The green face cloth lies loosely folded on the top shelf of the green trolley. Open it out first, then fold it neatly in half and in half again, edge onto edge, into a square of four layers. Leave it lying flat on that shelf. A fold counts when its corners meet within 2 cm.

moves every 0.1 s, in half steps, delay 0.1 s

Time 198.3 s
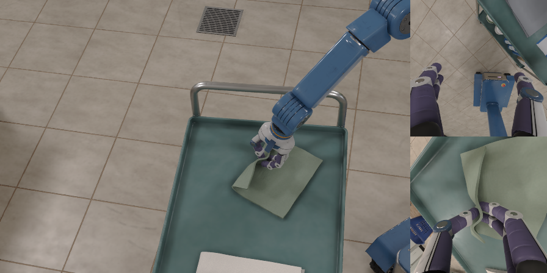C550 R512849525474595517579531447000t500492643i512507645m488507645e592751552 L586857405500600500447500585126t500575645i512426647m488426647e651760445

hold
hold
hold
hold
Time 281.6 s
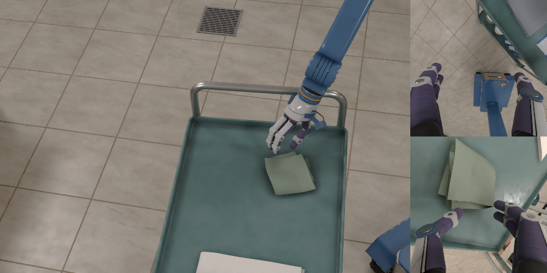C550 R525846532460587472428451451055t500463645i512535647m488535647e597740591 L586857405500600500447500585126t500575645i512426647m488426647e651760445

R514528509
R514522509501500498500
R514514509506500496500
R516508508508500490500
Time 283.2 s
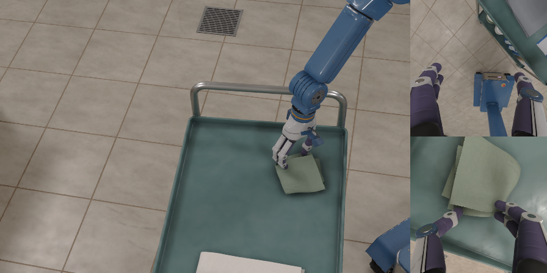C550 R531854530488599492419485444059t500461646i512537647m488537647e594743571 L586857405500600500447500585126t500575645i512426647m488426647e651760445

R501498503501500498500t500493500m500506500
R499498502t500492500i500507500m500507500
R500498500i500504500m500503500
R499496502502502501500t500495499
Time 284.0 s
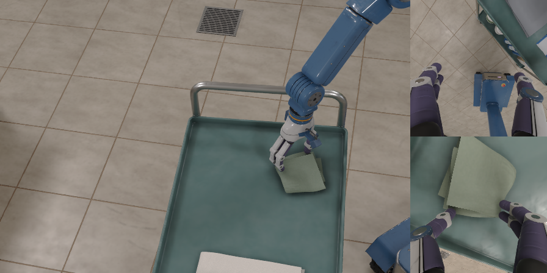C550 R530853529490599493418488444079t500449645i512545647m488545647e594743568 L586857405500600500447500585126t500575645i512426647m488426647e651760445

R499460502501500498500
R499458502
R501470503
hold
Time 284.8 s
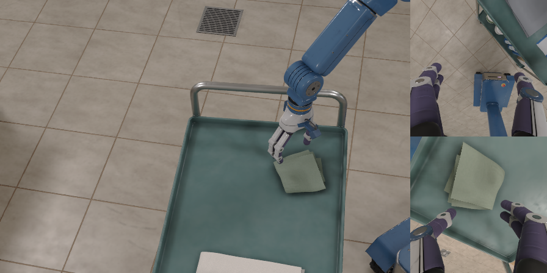C550 R530844529491599494418489444080t500451645i512547647m488548647e597740570 L586857405500600500447500585126t500575645i512426647m488426647e651760445

R510498508501522498500t500511500i500488500m500488500
R512500509499528497500t500506500i500499500m500494500
R514500509499532497500t500503499i500497499
R516500510499536497500t500504500i500495500m500495500
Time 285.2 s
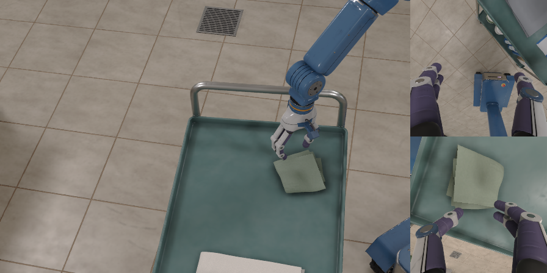C550 R531844529491599495409490459055t500464646i512536647m488535647e597739570 L586857405500600500447500585126t500575645i512426647m488426647e651760445

R516498510497536497500t500504500
R514500509498536495500t500501500i500499500m500499500
R514500509499536496500t500506499i500496499m500495499
R516500510499536497500t500501500i500499500m500499500
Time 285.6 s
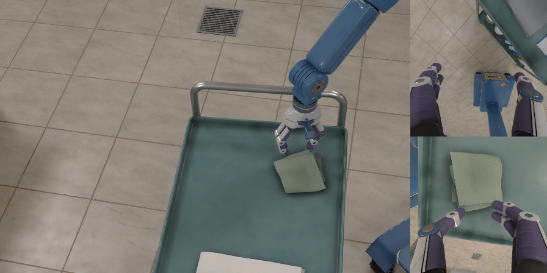C550 R534845531493600495401492485047t500467645i512532647m488532647e598738571 L586857405500600500447500585126t500575645i512426647m488426647e651760445

R516498510499538497500t500504499i500496499m500496499
R516498510499538497500t500499500i500500501m500501500
R516498510499536496500
R514498509499536496500
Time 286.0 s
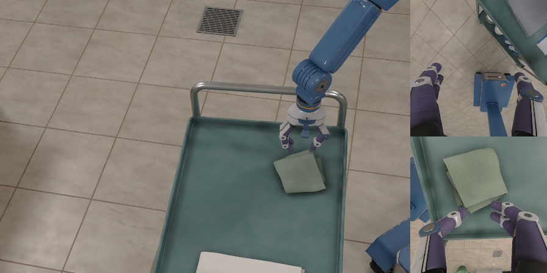C550 R537845532494600496401494512042t500470645i512530647m488529646e599737572 L586857405500600500447500585126t500575645i512426647m488426647e651760445

R514498509501536498500
R516498510501536498500
R516498510499536497500
R516500510499538497500
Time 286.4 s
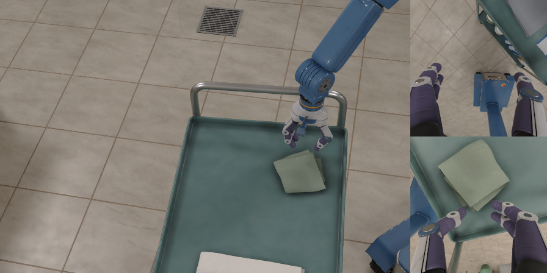C550 R539845533495600498408497538044t500469645i512530647m488530646e600737573 L586857405500600500447500585126t500575645i512426647m488426647e651760445

R516502510499538497500
R516502510501536496500
R513504511501536496500
R516506510501538498500
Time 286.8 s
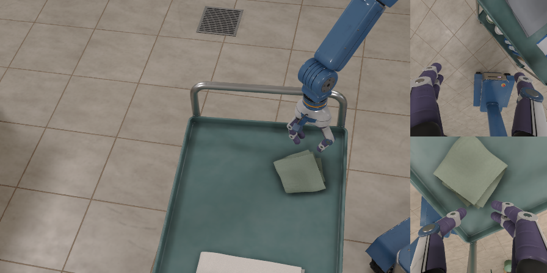C550 R542845534497600498422499562044t500469645i512530647m488530646e600736574 L586857405500600500447500585126t500575645i512426647m488426647e651760445

R516506510501536498500
R514504509501536498500
R512504509501532498500
R512502509501526498500
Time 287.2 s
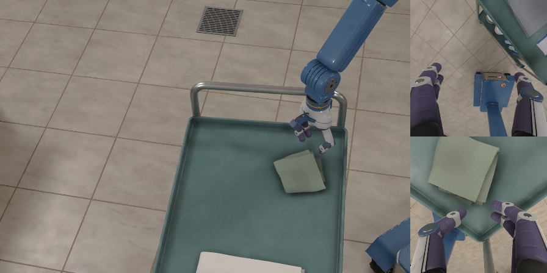C550 R544847535498600499441500581044t500469645i512530647m488530646e601736574 L586857405500600500447500585126t500575645i512426647m488426647e651760445

R510502508501520498500
R508504507500514500500
R506514506500508500500
R502526505
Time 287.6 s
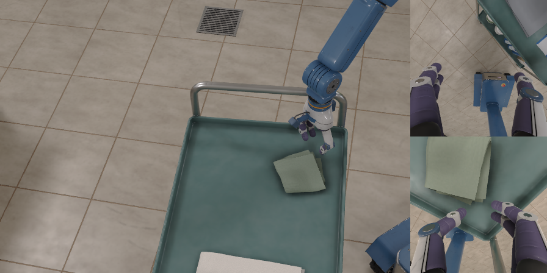C550 R546848536499600499452500588044t500469645i512530647m488530646e600736575 L586857405500600500447500585126t500575645i512426647m488426647e651760445

R501532504
R501530504
R502524505
R505516504i500499499
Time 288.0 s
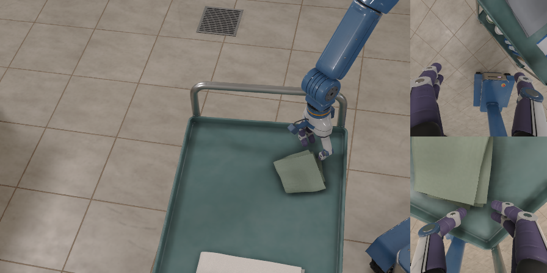C550 R546855536500600500453500588044t500469645i512530647m488530646e597739573 L586857405500600500447500585126t500575645i512426647m488426647e651760445

R506510502t500503500i500496499m500497500
R504504499502500501500t500504500m500496500
R504500499t500502500m500498500
R504500499t500503500i500496500m500496500
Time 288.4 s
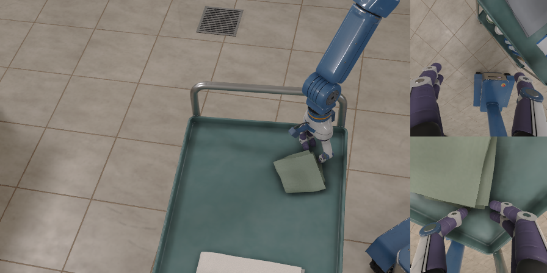C550 R546857536499600500453500588039t500472645i512527646m488527646e596740572 L586857405500600500447500585126t500575645i512426647m488426647e651760445

R504500501501500503500i500498500m500498500
R504500501t500506499i500495499m500495499
R504498499t500510497i500492498m500492498
R504500499500498500500m500492498
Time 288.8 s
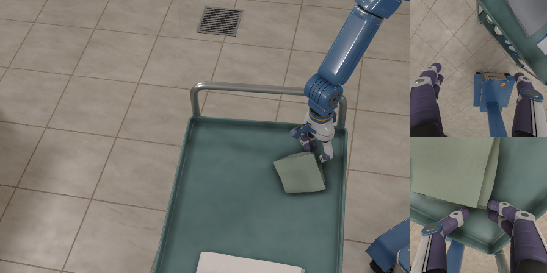C550 R547857535498600500452499588030t500476644i512523646m488524646e597740570 L586857405500600500447500585126t500575645i512426647m488426647e651760445

R504500499t500507499i500494499m500493499
R504498499t500505500i500496500
R506498500502500501500t500504500i500496500m500496500
R504498499502498501500t500504500i500495500m500496500
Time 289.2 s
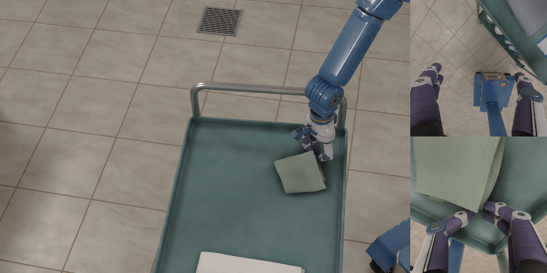C550 R547857534498600500451499587014t500485642i512516645m488516645e597739569 L586857405500600500447500585126t500575645i512426647m488426647e651760445

R504498501t500504499i500495499m500496499
hold
R502494507498502499500t500500501i500499500m500500501
R501490509498504499500t500492503i500506502m500507502
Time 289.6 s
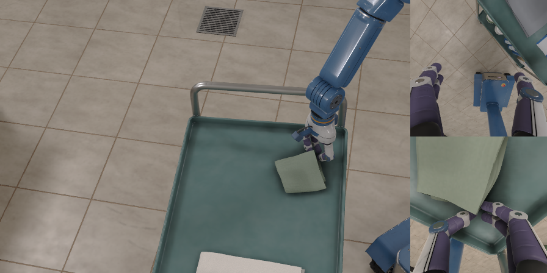C550 R547857533498600501451498587006t500489642i512512644m488512644e598739568 L586857405500600500447500585126t500575645i512426647m488426647e651760445

R500482511498502499500t500488503i500510502m500510502
R501476509500498500500t500489503i500509502m500509502
R502468507t500491501i500509501m500508501
R502464505t500494500m500506500
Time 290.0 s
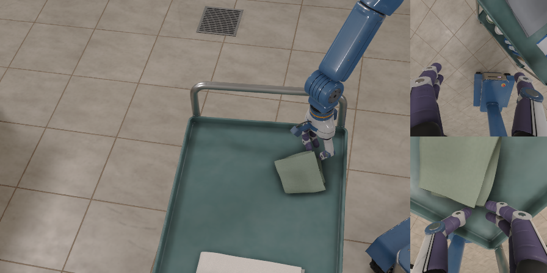C550 R547854534499600500451500587027t500477646i512521646m488521646e598738571 L586857405500600500447500585126t500575645i512426647m488426647e651760445

R502462505t500493500i500507500m500507500
R502466505i500505500
R502478505
Rm500502500
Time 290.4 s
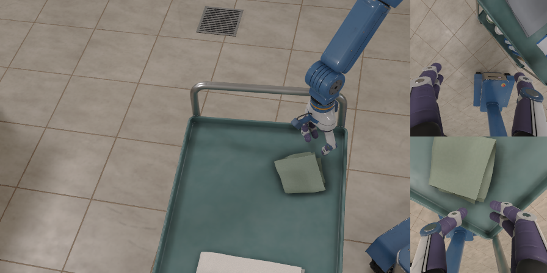C550 R547847534499600500451500587041t500470646i512528647m488528647e602735573 L586857405500600500447500585126t500575645i512426647m488426647e651760445

hold
hold
R499498502500490500500t500488500i500512500m500512500
R496498501499480502500t500476500i500523500m500523500
R492500499501478503500t500467500i500533500m500533500
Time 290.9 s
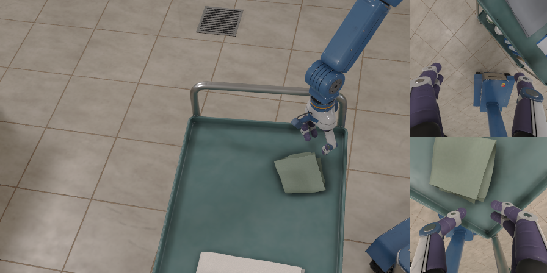C550 R547846534499600500448500586048t500467646i512532647m488532647e602735573 L586857405500600500447500585126t500575645i512426647m488426647e651760445

R492500499501478503500t500468499i500530500m500530500
R494500500501476503500t500478499
R494500500501476503500t500490499i500512499m500511499
R494500500501478503500t500497500
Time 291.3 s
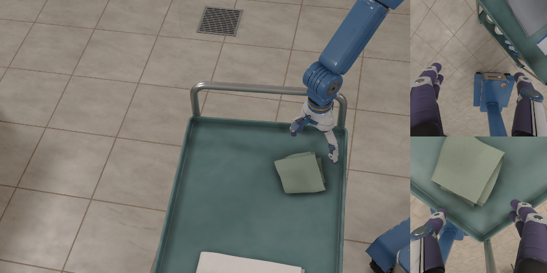C550 R545847533497600500434498575122t500429646i512567647m488568647e602735571 L586857405500600500447500585126t500575645i512426647m488426647e651760445

R494498500501478503500m500503500
R494498500501476503500m500501500
R494498498501476503500
R494500498501478503500
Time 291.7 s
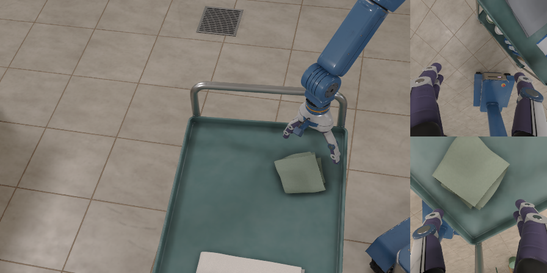C550 R543847533496600500422497563126t500426646i512574647m488573647e601736570 L586857405500600500447500585126t500575645i512426647m488426647e651760445

R494500500501478503500
R494500500501478503500
R492498499501476503500
R494498500501476503500
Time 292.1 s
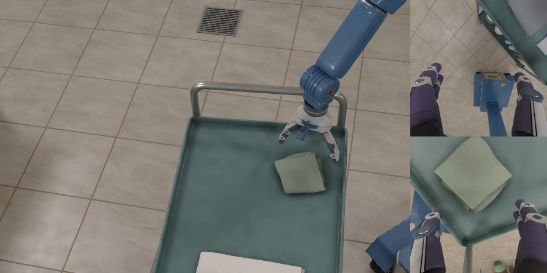C550 R541847531494600500413495548126t500426646i512574647m488573647e600737569 L586857405500600500447500585126t500575645i512426647m488426647e651760445

R494500500501478503500
R494500500501478503500
R494498500501478503500
R494498500501478503500
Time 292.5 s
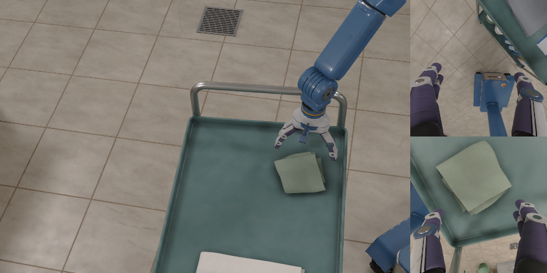C550 R539848531493600500405493532126t500426646i512574647m488573647e600737568 L586857405500600500447500585126t500575645i512426647m488426647e651760445

R492500499501476503500
R494500500501476503500
R494500500501476503500
R494498500501478503500
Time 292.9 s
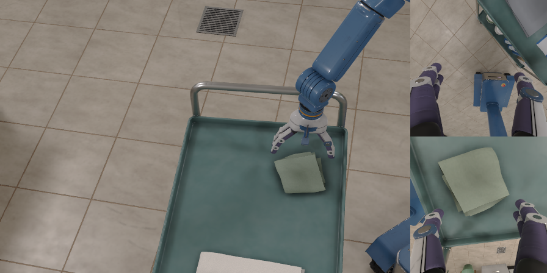C550 R537848530491600500401491515126t500426646i512574647m488573647e599738567 L586857405500600500447500585126t500575645i512426647m488426647e651760445

R494498500501478503500
R494498498501478503500
R492500497501476503500
R494500500501478503500
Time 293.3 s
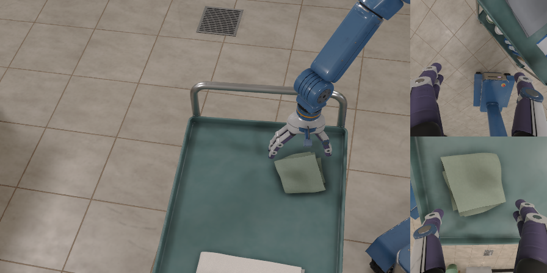C550 R535848529490599499401490497126t500426646i512574647m488573647e599739566 L586857405500600500447500585126t500575645i512426647m488426647e651760445

R494500500501480503500
R497498501501486503500
hold
hold
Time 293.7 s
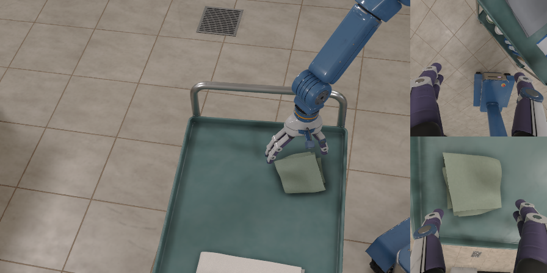C550 R533848528488599498402488483126t500426646i512574647m488573647e598739566 L586857405500600500447500585126t500575645i512426647m488426647e651760445

hold
R501510504500500500500t500502501i500498501m500498501
R501522504500498500500t500506502i500495502m500495502
R501526504t500502500i500499500m500499500
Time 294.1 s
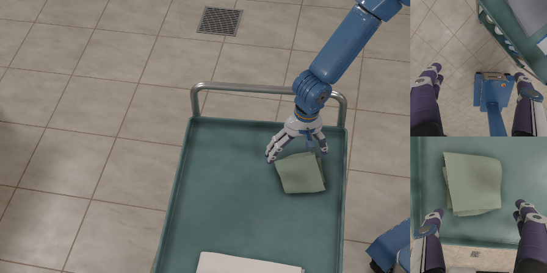C550 R533849528488599498402488482126t500426646i512573647m488573647e598740565 L586857405500600500447500585126t500575645i512426647m488426647e651760445

R503522503t500504501i500497501m500497501
R503518503t500497499i500502499m500502499
R503512503499500502500t500498499i500501499
R505506504t500501500i500499500m500499500
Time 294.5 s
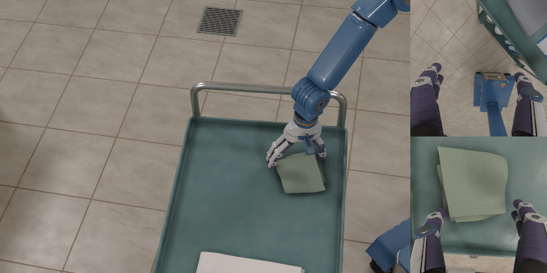C550 R532854528488599498402488481123t500430647i512570648m488570648e595742564 L586857405500600500447500585126t500575645i512426647m488426647e651760445

R507502505t500503499i500497499m500497499
R509500505t500502500i500499500m500499500
R509502505t500506501i500497501m500497501
R506502506500502500500t500501500i500501500m500501500
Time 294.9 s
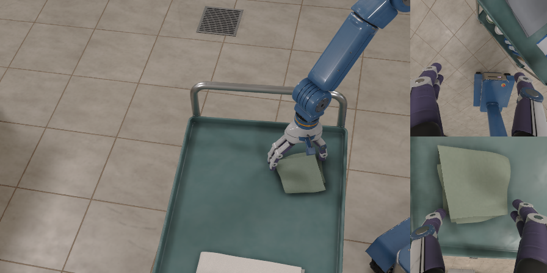C550 R533855528488599498403488481121t500431646i512569647m488568647e595742564 L586857405500600500447500585126t500575645i512426647m488426647e651760445

R506500506t500503501i500497501m500497501
R507500505t500501499i500498499m500498499
R509500505t500502499
R509502505t500502499i500498499m500498499
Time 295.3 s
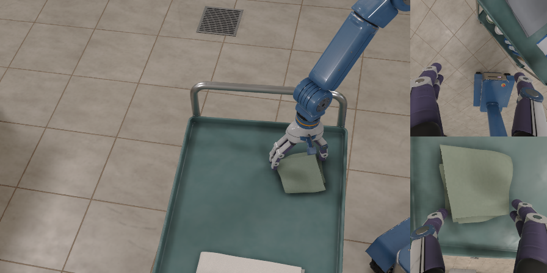C550 R534855528489599498402489482115t500434646i512567648m488566648e595742565 L586857405500600500447500585126t500575645i512426647m488426647e651760445

R507500505t500502499i500497499m500497499
R507500505t500502500i500496500m500496500
R507500505t500503500i500496500m500495500
R509500505i500495500m500495500
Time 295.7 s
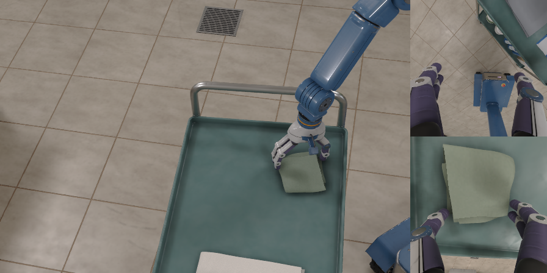C550 R535856528489599498402488482109t500437645i512563647m488563647e596742565 L586857405500600500447500585126t500575645i512426647m488426647e651760445

R509500505500502500500t500502500m500495500
Rt500502500i500496500
Rt500502501m500497501
R502496505501502496500t500507501i500494501m500493501
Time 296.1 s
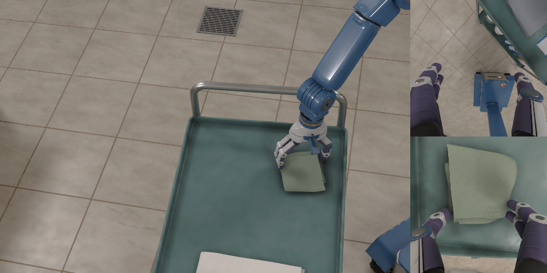C550 R536856529489599498402489483100t500441645i512558647m488558647e596741565 L586857405500600500447500585126t500575645i512426647m488426647e651760445

R503494503502502490500t500509501i500493501m500492501
R501490503503502486500t500505500i500496500m500496500
R499484502503502486500t500494500i500505500m500506500
R501476503t500489499i500510499m500511499
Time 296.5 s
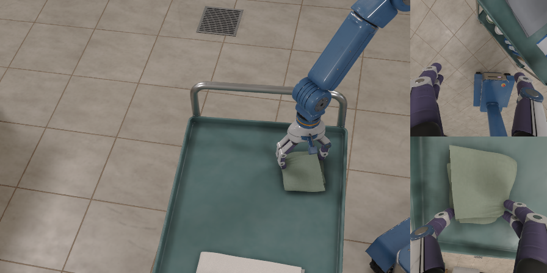C550 R536855529496600499401496484087t500448646i512552647m488551647e595742565 L586857405500600500447500585126t500575645i512426647m488426647e651760445

R501470504501502498500t500492499i500508499m500508499
R501464504t500492499i500508499m500508499
R499466504500502500500
R499478504i500504500
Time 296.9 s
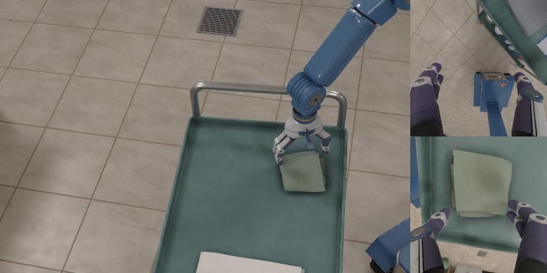C550 R536849529499600500401499485107t500437645i512561647m488562647e596741565 L586857405500600500447500585126t500575645i512426647m488426647e651760445

hold
hold
hold
R503486503
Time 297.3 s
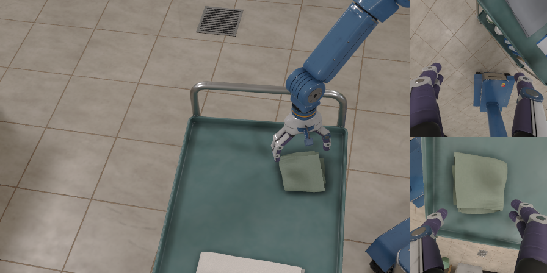C550 R536847529500600500401500485115t500433645i512566646m488565646e597740566 L586857405500600500447500585126t500575645i512426647m488426647e651760445

R503476503499502502500
R501480504499508502500
R498492506500514500500
R494496506501520498500
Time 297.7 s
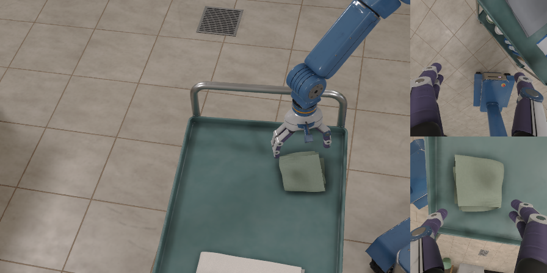C550 R535843529499600499401499489115t500433645i512566646m488565646e598739567 L586857405500600500447500585126t500575645i512426647m488426647e651760445

R493498508500528500500
R490496509500532500500
R488494509500536500500
R488494509500536500500
